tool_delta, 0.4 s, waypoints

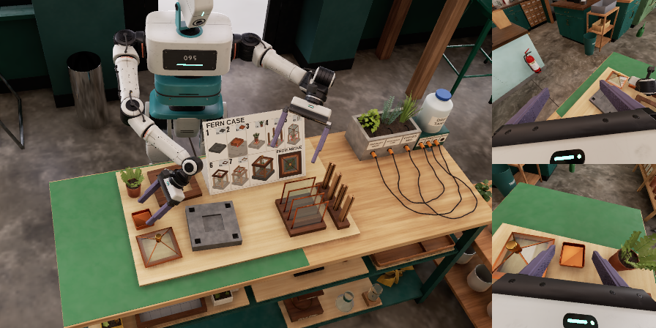R -206 1530 1082, -62 73 -27, -40 0 92, 94. L 278 1161 1089, -32 61 -72, -92 0 40, 128. Base. Camera 1600, 8 75 66, 99 -11 0

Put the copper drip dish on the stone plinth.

R490499530500500500500 L500500500 B500500500
